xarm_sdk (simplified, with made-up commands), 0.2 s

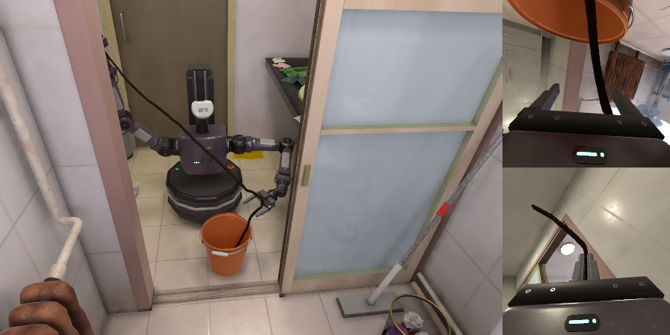R 359 -438 1258, 59 1 81, 59 -69 -42, 4. L 534 247 404, 46 -87 -18, 87 48 -9, 101. Camera 1818 22 1556, -82 13 -56, 13 99 4
right.set_servo_cartesian([359.3, -438.5, 1258.4, -27.3, -24.5, -127.6])
right.set_gripper_position(29)
left.set_servo_cartesian([534.5, 246.9, 404.5, -153.6, 78.4, 145.0])
left.set_gripper_position(784)

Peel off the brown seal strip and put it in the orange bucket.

right.set_servo_cartesian([356.8, -454.6, 1257.7, -26.8, -24.1, -129.8])
right.set_gripper_position(3)
left.set_servo_cartesian([531.3, 245.6, 401.5, -153.2, 78.8, 142.4])
